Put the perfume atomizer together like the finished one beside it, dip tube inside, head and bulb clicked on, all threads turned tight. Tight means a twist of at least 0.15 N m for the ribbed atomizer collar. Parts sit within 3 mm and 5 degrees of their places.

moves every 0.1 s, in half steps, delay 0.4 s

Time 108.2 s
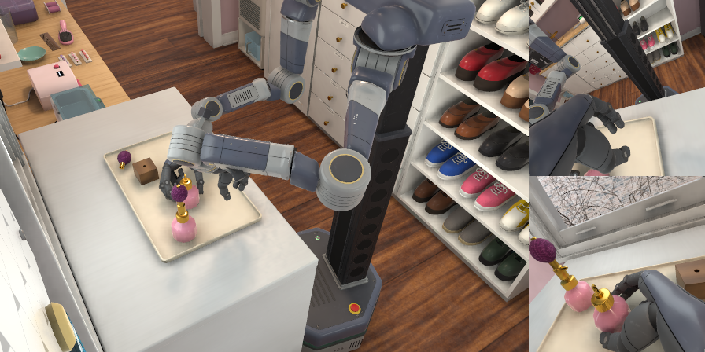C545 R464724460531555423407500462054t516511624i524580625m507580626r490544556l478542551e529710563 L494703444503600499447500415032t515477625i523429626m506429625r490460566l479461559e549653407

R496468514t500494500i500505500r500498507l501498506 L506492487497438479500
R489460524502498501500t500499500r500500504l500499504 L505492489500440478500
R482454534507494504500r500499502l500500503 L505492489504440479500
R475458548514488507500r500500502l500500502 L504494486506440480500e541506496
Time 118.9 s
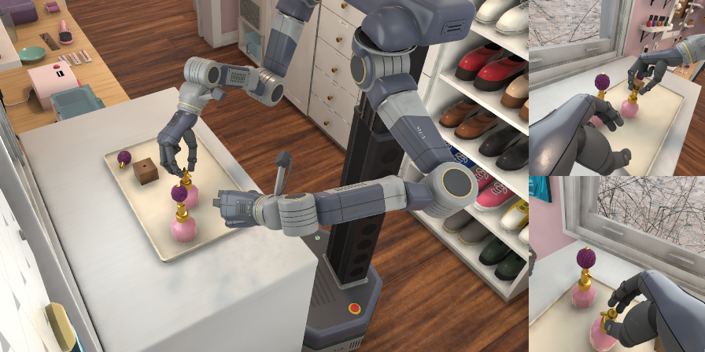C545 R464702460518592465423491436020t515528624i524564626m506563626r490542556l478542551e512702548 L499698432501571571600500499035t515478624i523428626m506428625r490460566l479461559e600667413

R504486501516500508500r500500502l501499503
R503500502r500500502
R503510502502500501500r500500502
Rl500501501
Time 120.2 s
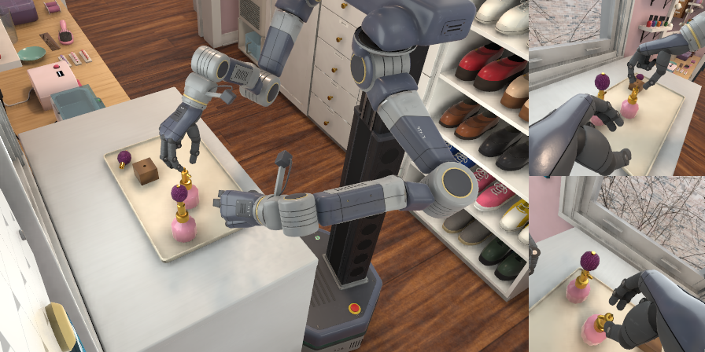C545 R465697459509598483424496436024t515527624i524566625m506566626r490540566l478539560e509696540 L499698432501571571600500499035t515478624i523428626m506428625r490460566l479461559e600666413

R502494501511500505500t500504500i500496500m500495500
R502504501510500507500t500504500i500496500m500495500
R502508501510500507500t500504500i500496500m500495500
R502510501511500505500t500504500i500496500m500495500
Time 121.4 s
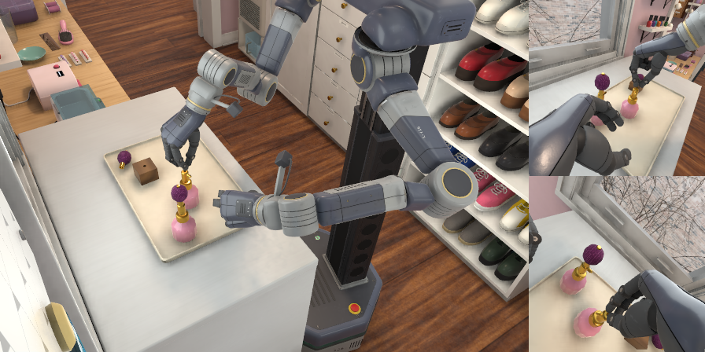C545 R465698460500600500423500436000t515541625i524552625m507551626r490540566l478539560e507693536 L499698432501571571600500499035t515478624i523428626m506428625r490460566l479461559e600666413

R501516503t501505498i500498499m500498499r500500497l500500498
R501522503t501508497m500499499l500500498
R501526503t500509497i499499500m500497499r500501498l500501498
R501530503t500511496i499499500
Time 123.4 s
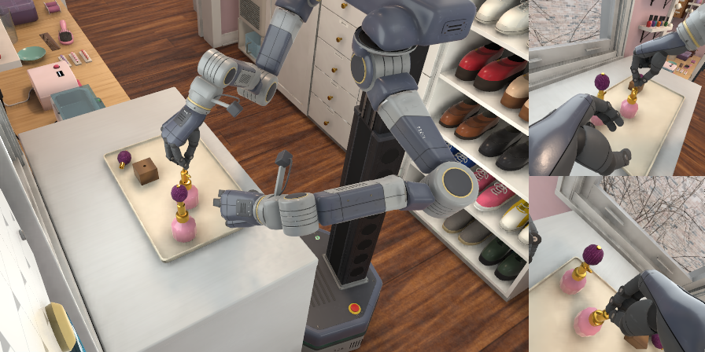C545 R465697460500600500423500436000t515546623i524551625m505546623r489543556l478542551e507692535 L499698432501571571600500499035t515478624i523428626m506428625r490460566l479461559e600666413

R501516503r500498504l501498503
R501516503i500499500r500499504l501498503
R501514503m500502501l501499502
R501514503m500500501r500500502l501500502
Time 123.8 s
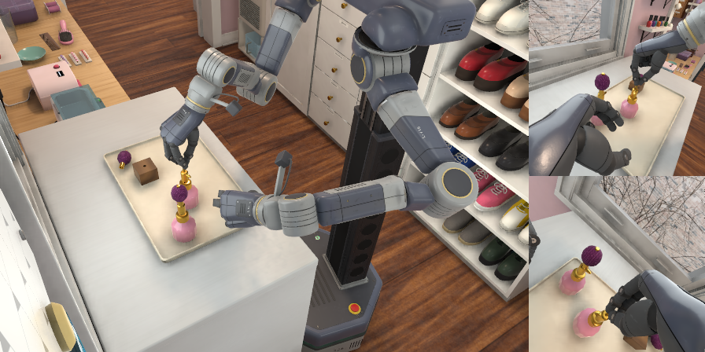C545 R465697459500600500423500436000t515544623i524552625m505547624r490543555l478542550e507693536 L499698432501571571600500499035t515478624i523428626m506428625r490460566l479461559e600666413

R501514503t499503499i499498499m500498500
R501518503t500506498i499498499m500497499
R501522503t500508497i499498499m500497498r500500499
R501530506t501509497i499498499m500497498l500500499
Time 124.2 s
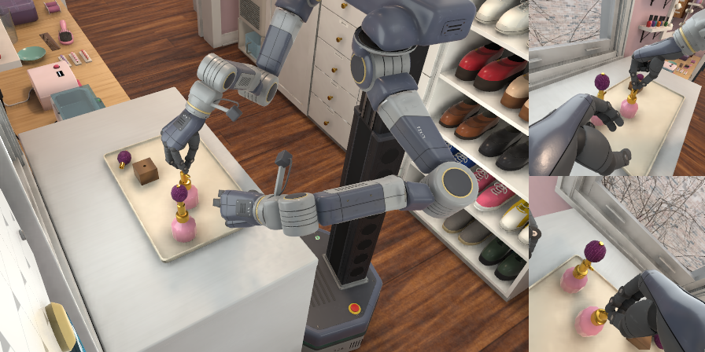C545 R465700459500600500423500436000t516544623i524551625m505548624r490542559l479540554e508694537 L499698433501571571600500499035t515478624i523428626m506428625r490460566l479461559e600666413

R501538506t501510496
R500538507t502512496i499497498m501497498r500500499
R500534507t502513496i499497499m501497499
R500520507t502514495i499496498m500497498r500500499l500500499
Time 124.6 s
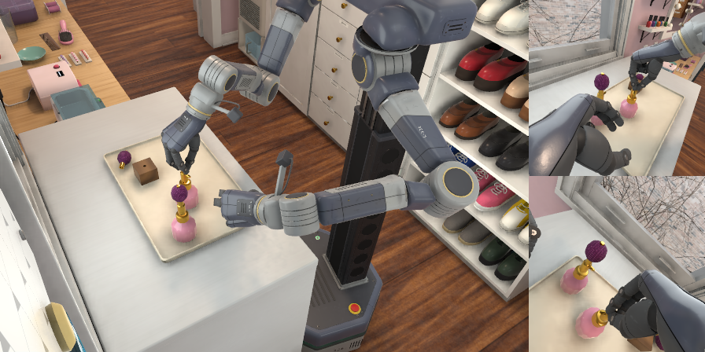C545 R465701459499600498423498436000t515543623i523549625m505546624r490542560l479541555e508694538 L499698433501571571600500499035t515478624i523428626m506428625r490460566l479461559e600666413

R500504507t502515494m499497498r500501498l500501499
R501486506t502516494i498494498m499496498
R501472506t502517493i498493497m500496498l500501499
R502472504t501513494i498493497m500497498r500500499
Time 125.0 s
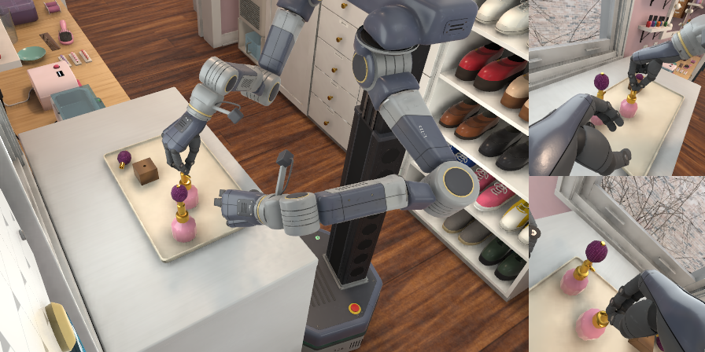C545 R465701459498600497423497436000t515543624i523549624m506545623r490542559l478540554e508694538 L499698433500571571600500499035t515478624i523428626m506428625r490460566l479461559e600667413

Rt501510496i498493497m500499499
Rt501511495
Rt501512495i498492497m500498498l501500500
R501498503
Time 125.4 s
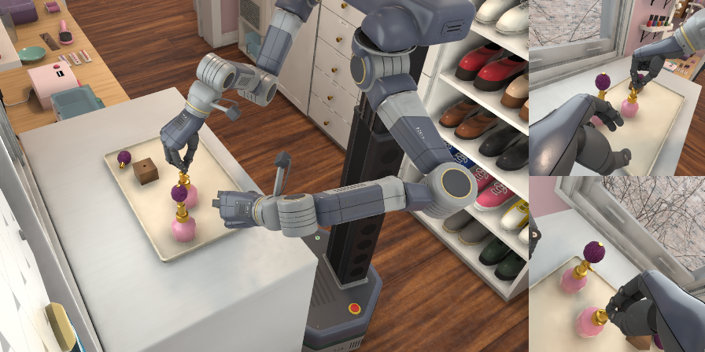C545 R464698459500600500423500436000t516546623i524551625m506544623r490543557l478542552e507692536 L499698432501570571600500499035t515478624i523428626m506428625r490460566l479461559e600666413

R498490503t500502498i499500499m501506501r500499502l501499501
R494484508t499483502i500515501m501520503r500497504l501499504
R480488520500502500500t499470502i501523501m501531503r500499505l501498506
R463496533497506498500t498469502i501522501m500526503r500499504
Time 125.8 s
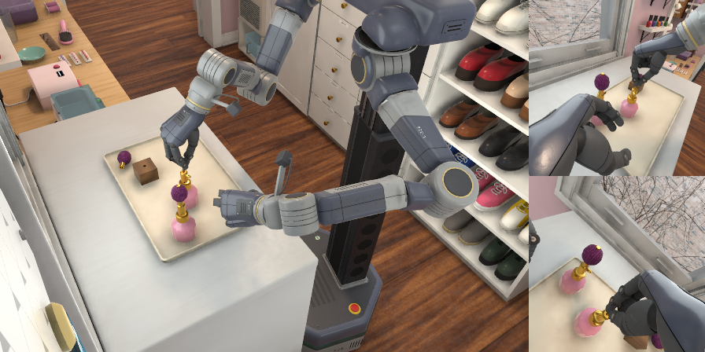C545 R465697460500600500423500436000t516546623i524551625m505545622r490542557l478542552e507692536 L499698433501571571600500499035t515478624i523428626m506428625r490460566l479461559e600666413

R444506549486516496500t500481500i499515499m500517500l500499504
R427516562477528494500r500500502
R420524569471540493500t500498500m500503500r500500502
R422528571464546493500r500500502
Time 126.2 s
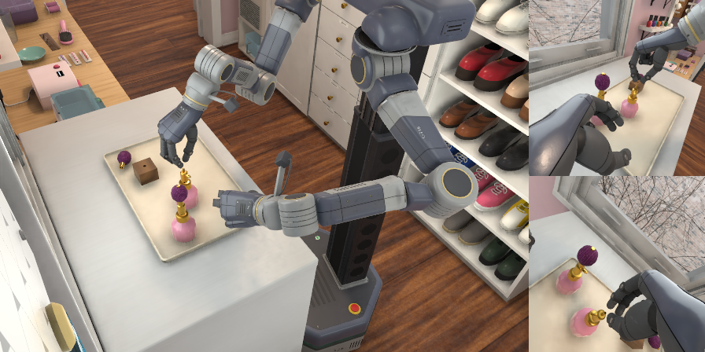C545 R461695462500600500422500437026t515527625i525568626m506568625r490540561l479540556e505692536 L499698432501571571600500499035t515478624i523428626m506428625r490460566l479461559e600666413

R425534570461548498500r500500502
R427540567463548502500
R429546563466546504500
R433552561470540506500
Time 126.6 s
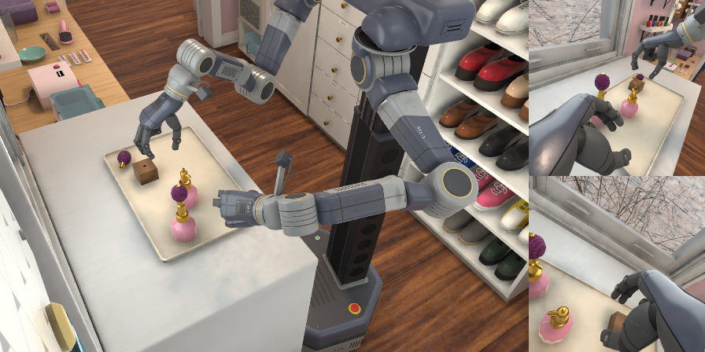C545 R445699475503598480409494458049t515515624i524578625m506579625r490540564l479539559e507699546 L499698433501571571600500499035t515478624i523428626m506428625r490460566l479461559e600666413

R441558552479526506500
R450560539491512503500
R465556524
R481548514
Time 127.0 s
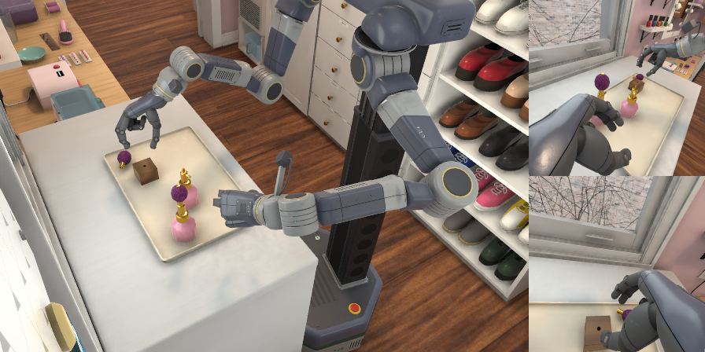C545 R427710489488588453401486499049t515515624i524578625m506579625r490540566l479539559e515705556 L499698432501571571600500499035t515478624i523428626m506428625r490460566l479461559e600666413

R492536504
R498526499
R501512498
R502502501
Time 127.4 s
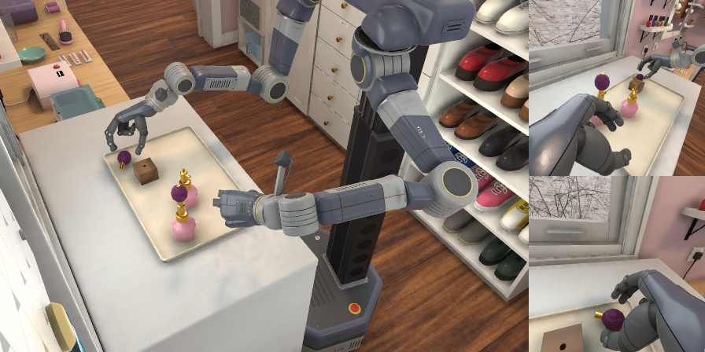C545 R418721495484585450401485505049t515515624i524578625m506579625r490540566l479539559e516706559 L499698433501571571600500499035t515478624i523428626m506428625r490460566l479461559e600666413

hold
hold
Rt500505500i500495500m500495500
hold
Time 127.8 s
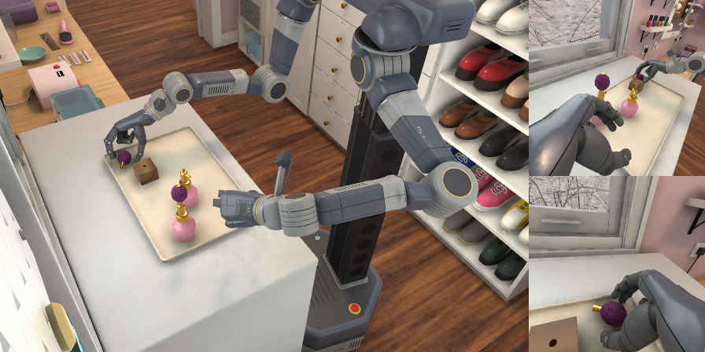C545 R417726494484585450401484504049t515515624i524578625m506579625r490540566l479539559e517707559 L499698432501571571600500499035t515478624i523428626m506428625r490460566l479461559e600666413

Rt500505500m500495500
Rt500504500i500496500m500495500
R501498503t500504500i500496500m500495500
Rt500504500i500496500m500495500
R501498503499498497500t500504500i500496500m500495500
Rt500505500i500496500m500495500
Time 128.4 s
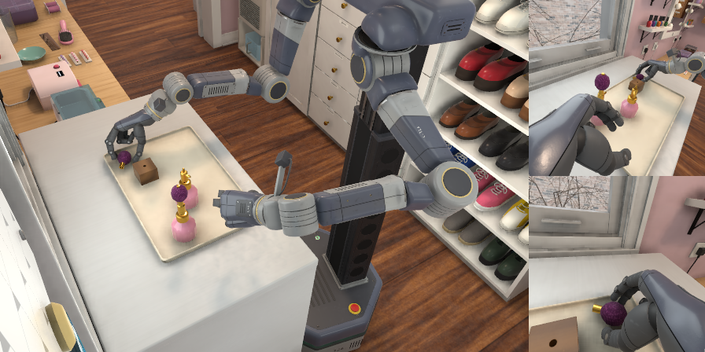C545 R417726494484585451401484504039t515519624i524574625m506573625r490540566l479539559e517707559 L499698432501571571600500499035t515478624i523428626m506428625r490460566l479461559e600666413

Rt499500500i500496501m500500499
R502496504t500505499i500499500m500498499
R502482504503498499500t501513497i499496499m500494498r500500498l500500498
R504464501509494501500t502520495i499494497m500491497r500500497
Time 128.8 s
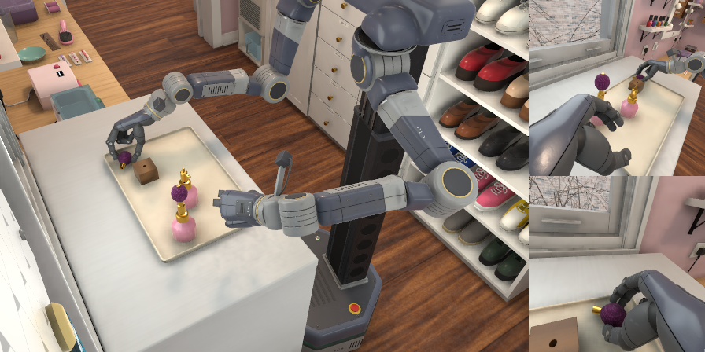C545 R417725494486586450401486504031t515523625i524569625m506568626r490540566l479539559e516706559 L499698432501571571600500499035t515478624i523428626m506428625r490460566l479461559e600666413

R512438489522484500500t501515496i499494498m500493497l501500497
R524424478534472499500i499493498m500491497r500500497
R535420468544464503500t501515496r500500497l501501498
R545428461550462507500t501517496i499492498m500490497l500500498
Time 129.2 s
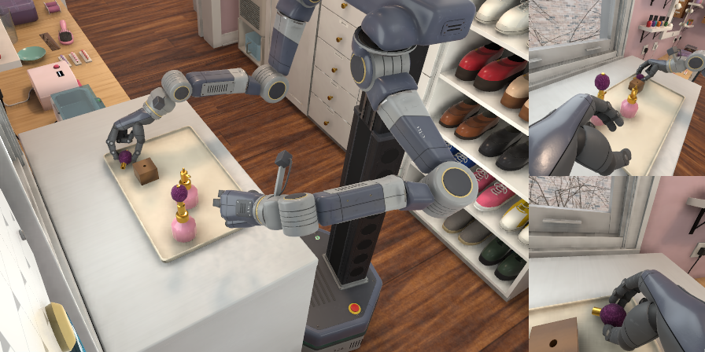C545 R418723495486586452401486502029t515524624i524568626m506568625r490540565l479539558e515706558 L499698432501571571600500499035t515478624i523428626m506428625r490460566l479461559e600666413

R550436457553460511500t502520495i499491498m499489497r500500497l500500498
R556444456551460514500i499490498m499489496l500500498
R558452457547460519500r500501497l500501498
R560460456547460524500l500501498
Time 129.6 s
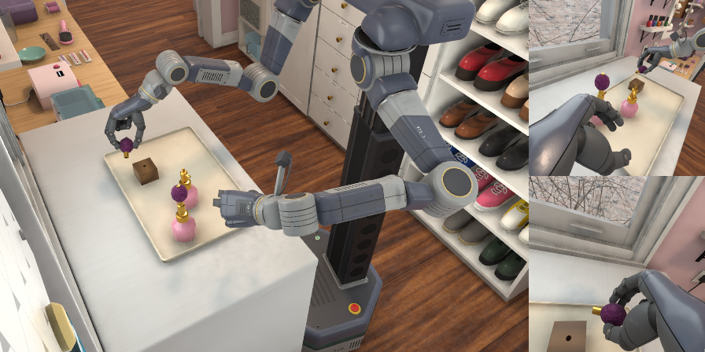C545 R424708489493597476404487477028t515525624i524568625m506567625r490540561l479540556e505699550 L499698432501571571600500499035t515478624i523428626m506428625r490460566l479461559e600666413

R563466456544460527500
R566470455542460530500m500489496r499501498l500501498
R569474454539460535500
R574480453535460538500t501514496i499494498m500492497
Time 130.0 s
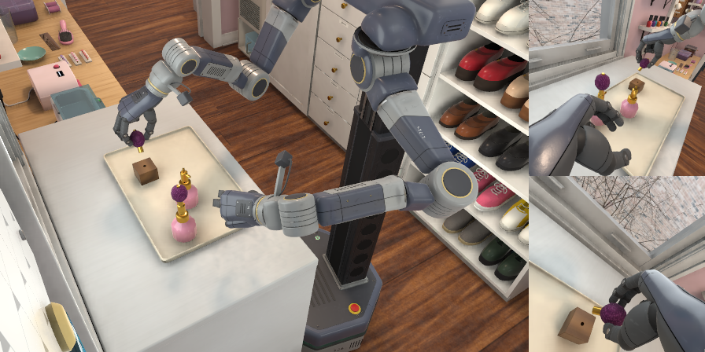C545 R437695479479597514420492441027t515525624i524567625m506567625r490541558l479540553e500693542 L499698432501571571600500499035t515478624i523428626m506428625r490460566l479461559e600666413

R576488454529462536500r500502499
R572494457523468534500
R562502464516474527500t501515497
R548508474510482521500
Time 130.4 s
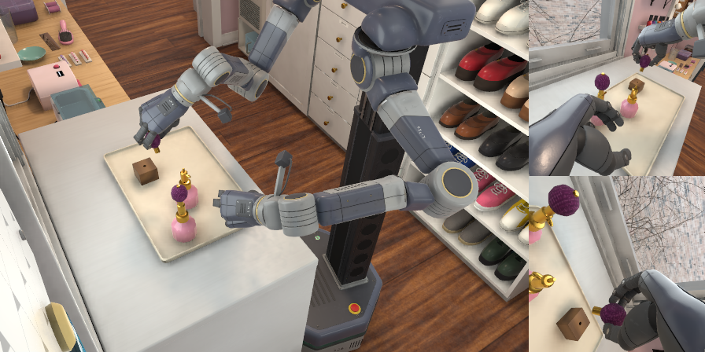C545 R449689470452582530441495420027t515525624i524567625m506567625r490542556l478541551e502691538 L499698432501571571600500499035t515478624i523428626m506428625r490460566l479461559e600666413

R530512484506488513500
R514514493503494507500
R506508499
hold
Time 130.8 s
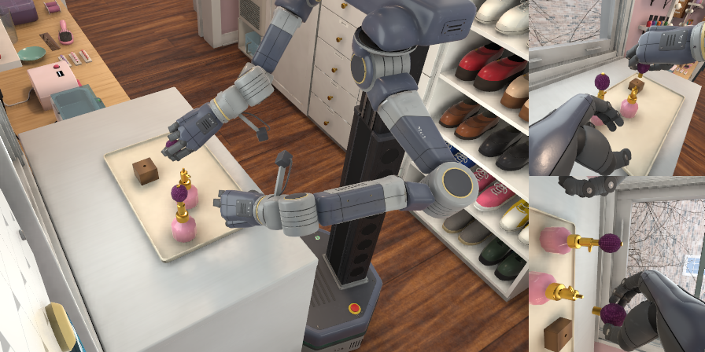C545 R463688460428563529461498408028t515524624i524567625m506567625r490543555l478541551e505693537 L499698432501571571600500499035t515478624i523428626m506428625r490460566l479461559e600666413

R502500504
hold
hold
hold
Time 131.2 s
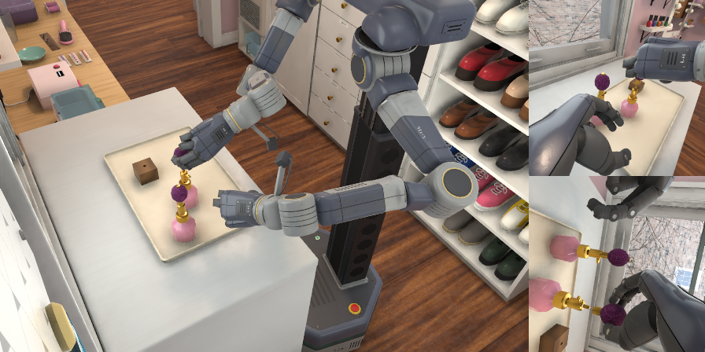C545 R465690458424559527465498406028t515524624i524567625m506567625r490543555l478541551e506693538 L499698432501571571600500499035t515478624i523428626m506428625r490460566l479461559e600666413

R501500503499500497500
R501500503498500496500
R502500504498500496500
R502502504498500496500
R501504503499500497500
R501506503
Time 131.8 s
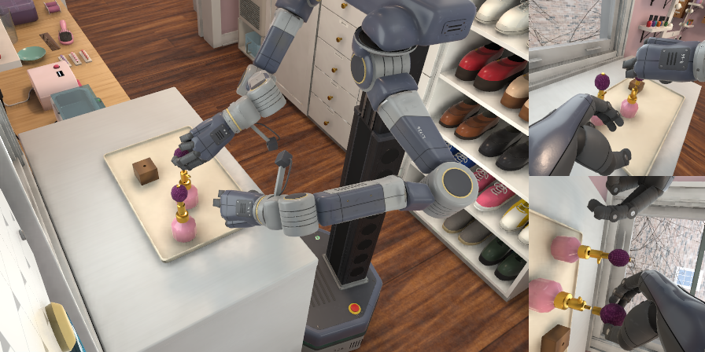C545 R465691458425560527465498406028t515524624i524567625m506567625r490543555l478541551e506693538 L499698432501571571600500499035t515478624i523428626m506428625r490460566l479461559e600666413

R502506504
R502508504
R501510503
R501512503
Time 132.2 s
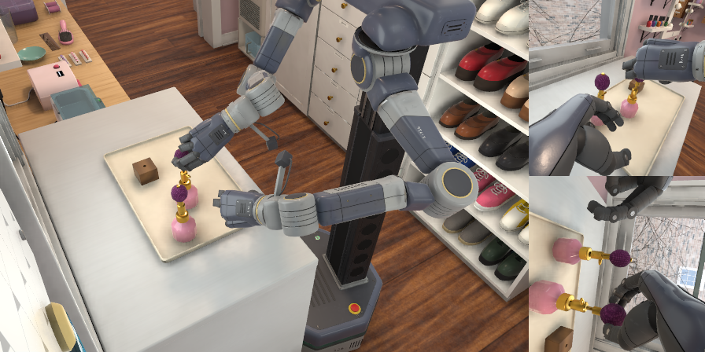C545 R465692458426562526465498406028t515524624i524567625m506567625r490543555l478541551e506694538 L499698432501571571600500499035t515478624i523428626m506428625r490460566l479461559e600666413

hold
hold
hold
Rt500508499i499497500m500496499
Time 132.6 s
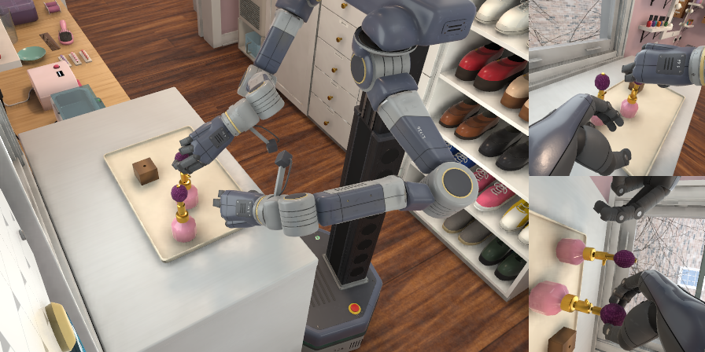C545 R465694458426562527465498406028t515524624i524567625m506567625r490543555l478541551e507695539 L499698432501571571600500499035t515478624i523428626m506428625r490460566l479461559e600666413

Rt500499500i500499500m500499500
Rt500499500i500501500m500502500
R502496504t500498500i500503500m500503500
R505488503498500496500t500497500i500504500m500504500
R509476501495500489500t500495500i500506500m500506500r500499502l500499501
R505468503491500477500t500497500i500504500r500496503l500498505
R497466508489500466500r500499505l500499504
R491466511486500460500r500499504
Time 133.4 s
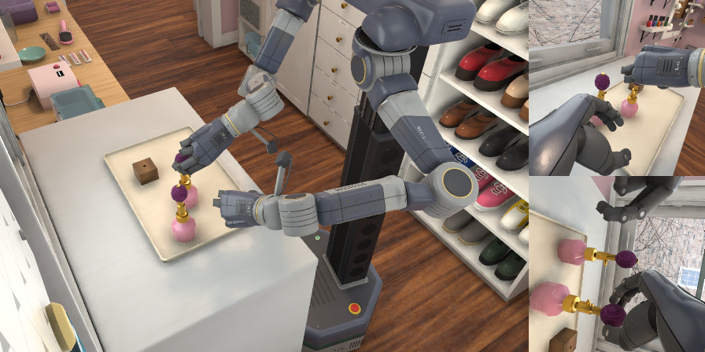C545 R465694458426562526465498406033t515522625i524570625m506570626r490543555l478541551e507694539 L499698432501571571600500499035t515478624i523428626m506428625r490460566l479461559e600666413

R491464511484500458500r500500507l501499504
R494466508487498462500r500499505l501499504
R497474508490498472500r500500504l501499504
R497494508494500484500
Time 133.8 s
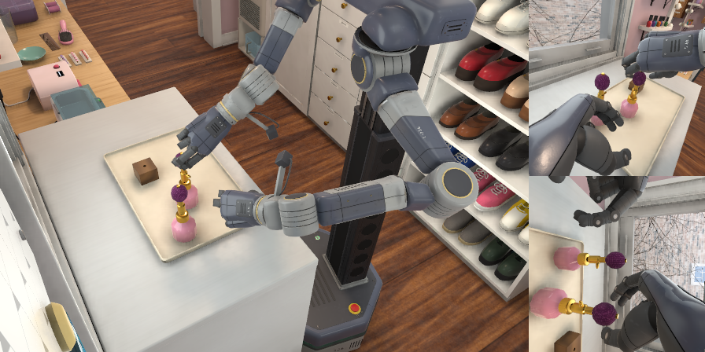C545 R466688458440577521465499406041t515518625i524574625m506575626r490541560l478540555e504691535 L499698432501571571600500499035t515478624i523428626m506428625r490460566l479461559e600666413

R496510507r500500501
R497512505
hold
hold
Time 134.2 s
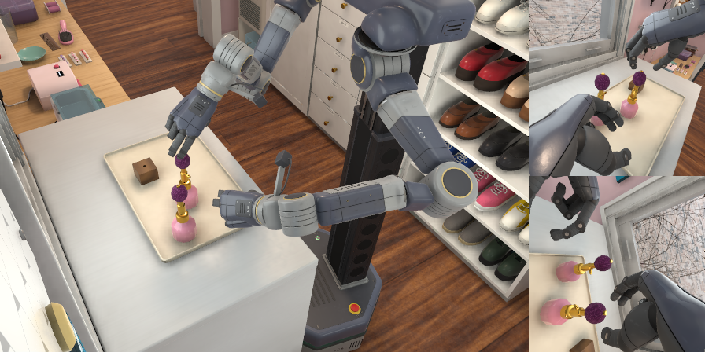C545 R465683459461591513465499406041t515518625i524574625m506575626r490540565l479539559e502688533 L499698432501571571600500499035t515478624i523428626m506428625r490460566l479461559e600666413

hold
R501496503499500497500t500506500i500495500m500494500
R501494503497500493500
R499492504497500491500t500506500i500495500m500494500
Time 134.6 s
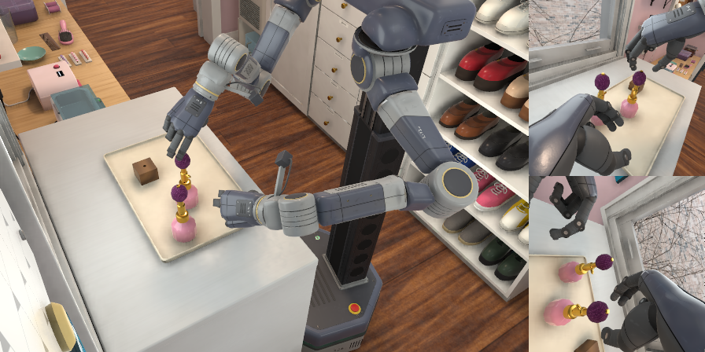C545 R465685460462592513465499406041t515518625i524574625m506575626r490540566l479539559e502689534 L499698432501571571600500499035t515478624i523428626m506428625r490460566l479461559e600666413

R501494506496500488500t500505500i500495500m500494500
R501496506496500485500t500505500i500495500m500494500
R501496506494500484500t500505500i500495500m500494500
R499496504493500481500t500505500i500495500m500494500
R495496504492500480500t500505500i500495500m500494500
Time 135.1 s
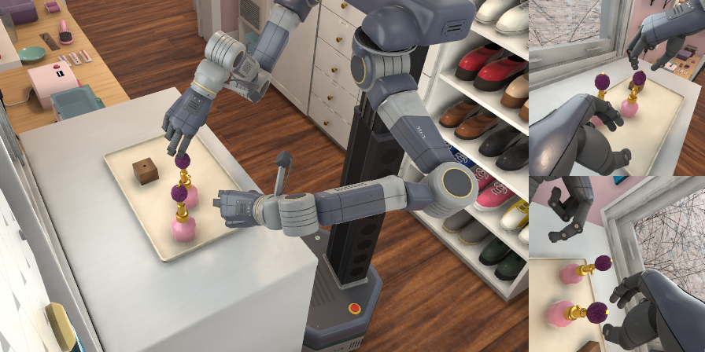C545 R465684460468594511465499406029t515525625i524569625m506569626r490540566l479539559e502688533 L499698432501571571600500499035t515478624i523428626m506428625r490460566l479461559e600666413

R495498504493500481500t499506500i500495500m500494500
R498500503494500484500t499506500i500495500m500494500
R501502503494500484500t500506500i500495500m501494500
R499504504494500487500t500506500i500495500m500494500
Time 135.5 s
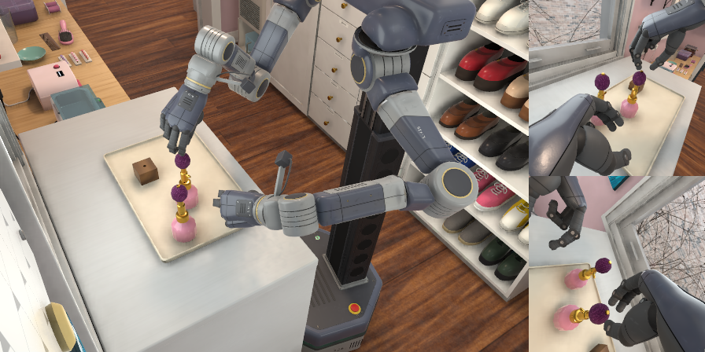C545 R465684460481598507465500406017t516530625i524563625m506561626r490540566l479539559e501687533 L499698432501571571600500499035t515478624i523428626m506428625r490460566l479461559e600666413

R499502504497500491500t500506500i500494500
R499502504498500492500t500505500i500494500
R501502503497500493500t500505498i499498499m500497498
R501502503498500496500t501510496i498496498m500495497r500500498l500501498
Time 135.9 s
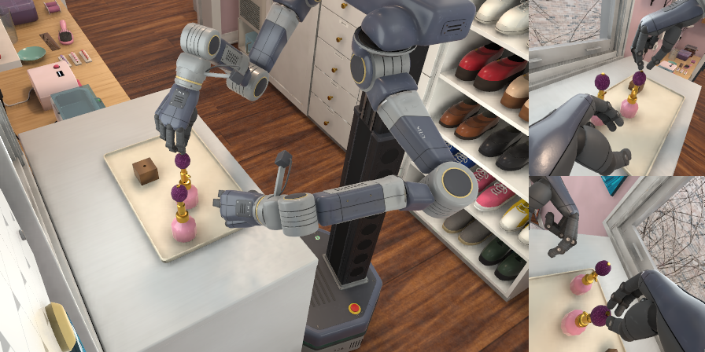C545 R464684460493600502465500406003t515537625i524557626m506554626r490540566l479539559e500686533 L499698432501571571600500499035t515478624i523428626m506428625r490460566l479461559e600666413

R502504504499500497500t501514494i498495497m500493496r500500497l501500497
R502508504t501510497i499496499m500496498r500500497l501501497
R502510504t500504499i500499500m500498499r500500497l501501497
R501512503r500500497l500500498
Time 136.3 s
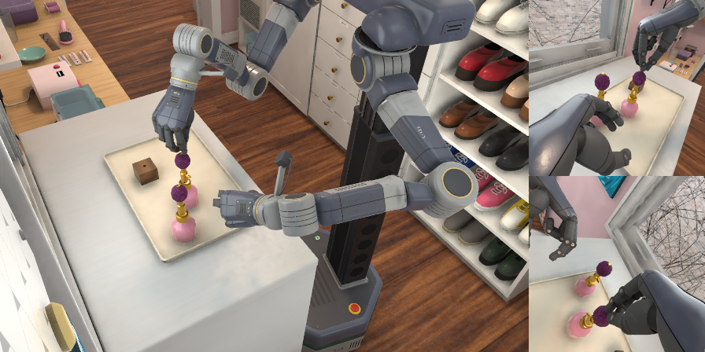C545 R464685460499600500465500406000t515542625i524552625m506551626r490540566l479539559e500686533 L499698432501571571600500499035t515478624i523428626m506428625r490460566l479461559e600666413

R501516503l500500498
R502522504t501510496i499496498m499496498r500501498
R502528504t500508497i499496498m500496499r500501499l500501500
R501534506r500501500
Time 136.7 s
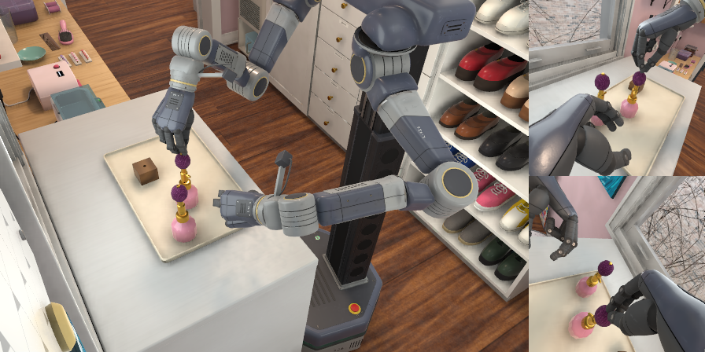C545 R464686460500600500465500406000t515543624i524552625m506550625r490540562l479540556e501687534 L499698433501571571600500499035t515478624i523428626m506428625r490460566l479461559e600666413

R501534506m500497500l500500501
R502530504r500500501
R502516504
R504502505
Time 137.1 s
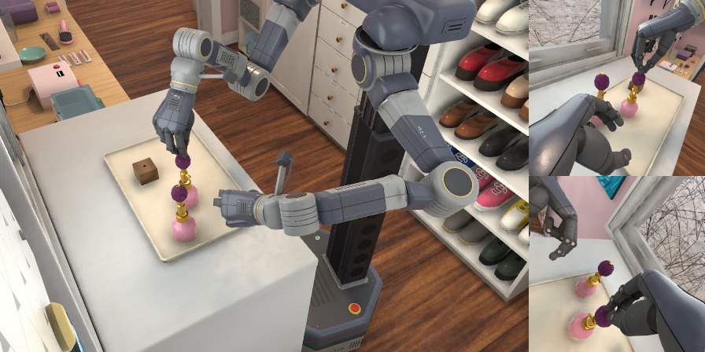C545 R464687459499600498465498406000t516543624i525554626m506548624r490541560l479540554e501688534 L499698433501571571600500499035t515478624i523428626m506428625r490460566l479461559e600666413

R502492504
R504486505
R504486505
Rt500508497m500498498
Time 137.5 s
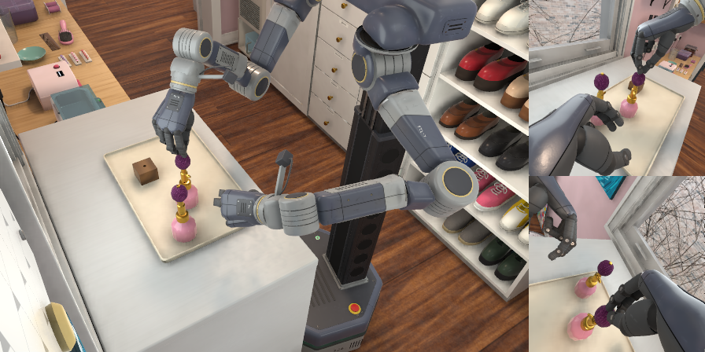C545 R464687460500600499465499406000t516543624i525554625m506548624r490541561l478540555e501687534 L499698433501571571600500499035t515478624i523428626m506428625r490460566l479461559e600667413

Rt500510497i499496499m500497498
Rt500511497r499500499l500500499
Rt500511496i498495498m499496497
Rt500511496r500501498l500501499
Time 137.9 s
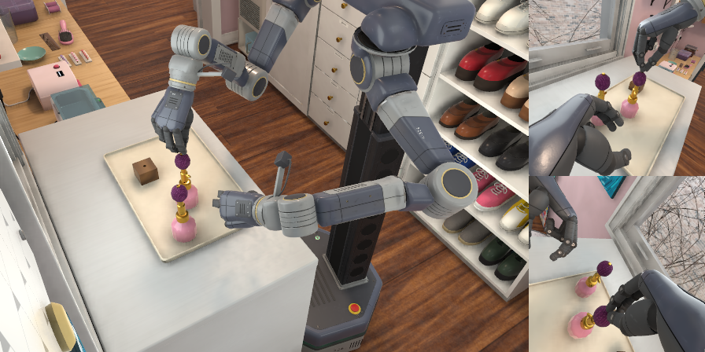C545 R464685460500600500465500406000t516543624i524552625m506549625r490541561l478540555e500686533 L499698432501571571600500499035t515478624i523428626m506428625r490460566l479461559e600666413

Rm499495497
Rt500512495i499494497r500501498l501501498
R502494504498502499500t500508497i499496499m500497499
R502478504498504496500t500498499i500503500m500505500r500499501l501499501
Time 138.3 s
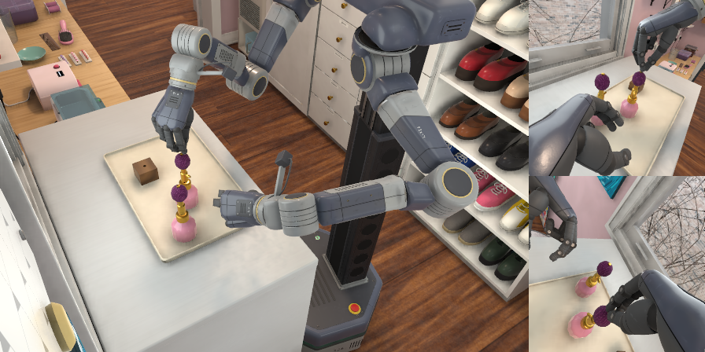C545 R464685460500600500465500406000t516544624i524552625m506549625r490541560l478540554e500686533 L499698432501571571600500499035t515478624i523428626m506428625r490460566l479461559e600666413

R496462507494508487500t499484501i501513501m500516501r500500503l501499504
R484450513488518475500t499477500i501518500m500522500r500500505l500499503
R471446522481528463500i500516500r500500504
R460452531477532456500t500489500m500509500l500500502
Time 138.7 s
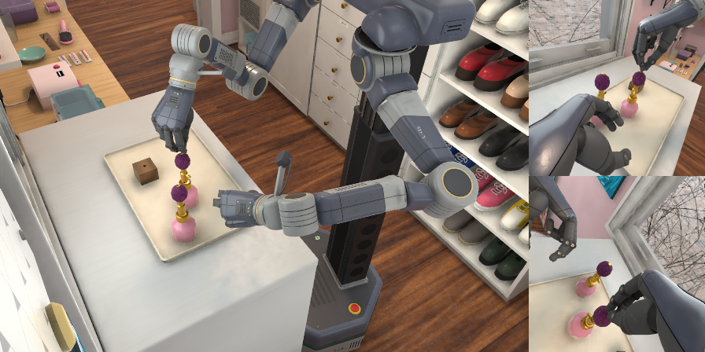C545 R464684460501600500464500407000t516545624i524553625m506550625r490542558l479541553e500685533 L499698433501571571600500499035t515478624i523428626m506428625r490460566l479461559e600666413

R452462540471534454500r500500502
R450470546468536457500r500500502
R453474546468534462500l500500502
R458478544471528468500r500499501
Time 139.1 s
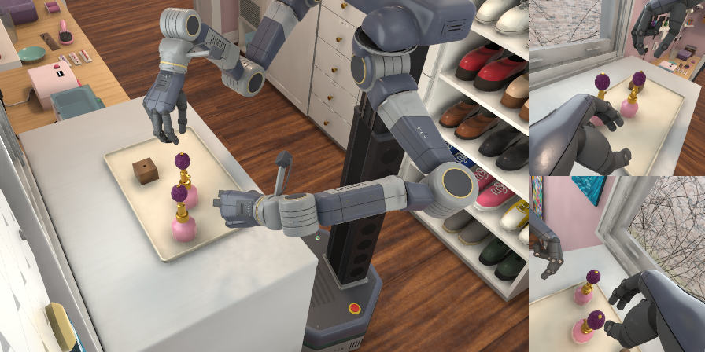C545 R460673462522597487450499414032t515524624i524570625m506571625r490541563l479540556e496680531 L499698432501570571600500499035t515478624i523428626m506428625r490460566l479461559e600666413

R466482540477522477500
R475486531487514487500l500499501
R485492519494506494500
R499504504
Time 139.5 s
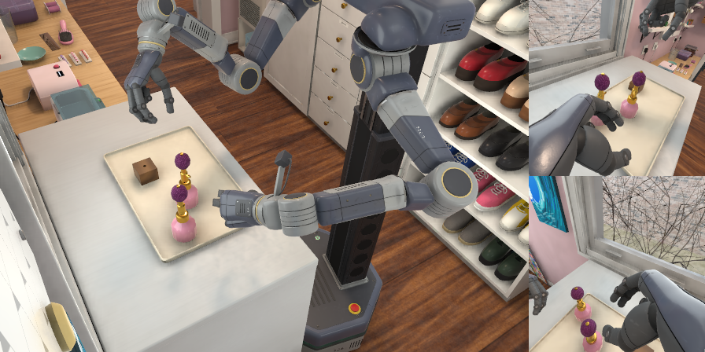C545 R450666470543579456429500430036t515522624i523572625m506572625r490541565l479540558e495682534 L499698433501571571600500499035t515478624i523428626m506428625r490460566l479461559e600666413

R508512496
hold
hold
hold
